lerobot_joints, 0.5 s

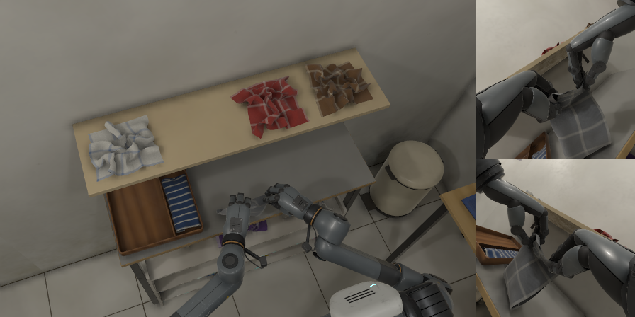R joints 4 35 -38 131 -7 -35 38, 522 -28 182, 58 38 -73, 62 38 69, 0, tips 16 38 125, 24 51 125, 6 52 126, -13 48 121. L joints 21 61 -54 130 -30 -40 85, 527 52 181, 61 -30 -73, -66 31 -68, 1, tips 17 -41 122, 25 -58 124, 6 -58 124, -13 -56 121. Torso joints 574. Base. Camera 18 291 1501, 44 -19 -88, -34 -94 3
{"right_j1.pos": 3.9, "right_j2.pos": 35.4, "right_j3.pos": -37.5, "right_j4.pos": 131.1, "right_j5.pos": -7.4, "right_j6.pos": -34.5, "right_j7.pos": 38.3, "right_grip.pos": 0, "right_thumb_x.pos": 16.3, "right_thumb_y.pos": 37.5, "right_thumb_z.pos": 124.8, "right_index_x.pos": 23.8, "right_index_y.pos": 51.2, "right_index_z.pos": 125.2, "right_middle_x.pos": 5.6, "right_middle_y.pos": 51.5, "right_middle_z.pos": 126.1, "right_ring_x.pos": -12.6, "right_ring_y.pos": 47.8, "right_ring_z.pos": 121.2, "left_j1.pos": 21.1, "left_j2.pos": 60.6, "left_j3.pos": -54.0, "left_j4.pos": 129.7, "left_j5.pos": -29.6, "left_j6.pos": -40.2, "left_j7.pos": 85.1, "left_grip.pos": 1, "left_thumb_x.pos": 17.4, "left_thumb_y.pos": -40.8, "left_thumb_z.pos": 121.7, "left_index_x.pos": 24.5, "left_index_y.pos": -58.3, "left_index_z.pos": 124.0, "left_middle_x.pos": 5.6, "left_middle_y.pos": -58.4, "left_middle_z.pos": 124.1, "left_ring_x.pos": -13.3, "left_ring_y.pos": -55.5, "left_ring_z.pos": 120.9, "t1.pos": 574.2, "forward.pos": 0.0, "left.pos": 0.0, "turn_left.pos": 0.0}

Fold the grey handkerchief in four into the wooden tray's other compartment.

{"right_j1.pos": 17.1, "right_j2.pos": 30.5, "right_j3.pos": -41.8, "right_j4.pos": 132.8, "right_j5.pos": -4.4, "right_j6.pos": -45.8, "right_j7.pos": 38.6, "right_grip.pos": 0, "right_thumb_x.pos": 19.4, "right_thumb_y.pos": 63.0, "right_thumb_z.pos": 115.0, "right_index_x.pos": 22.9, "right_index_y.pos": 36.1, "right_index_z.pos": 119.4, "right_middle_x.pos": 5.6, "right_middle_y.pos": 42.4, "right_middle_z.pos": 121.4, "right_ring_x.pos": -13.1, "right_ring_y.pos": 47.7, "right_ring_z.pos": 121.3, "left_j1.pos": 16.1, "left_j2.pos": 76.7, "left_j3.pos": -40.2, "left_j4.pos": 138.3, "left_j5.pos": -21.9, "left_j6.pos": -37.4, "left_j7.pos": 90.9, "left_grip.pos": 0, "left_thumb_x.pos": 17.7, "left_thumb_y.pos": -43.2, "left_thumb_z.pos": 120.9, "left_index_x.pos": 24.6, "left_index_y.pos": -55.8, "left_index_z.pos": 123.2, "left_middle_x.pos": 5.6, "left_middle_y.pos": -58.6, "left_middle_z.pos": 123.9, "left_ring_x.pos": -13.4, "left_ring_y.pos": -55.1, "left_ring_z.pos": 120.9, "t1.pos": 574.1, "forward.pos": 0.0, "left.pos": 0.0, "turn_left.pos": 0.0}
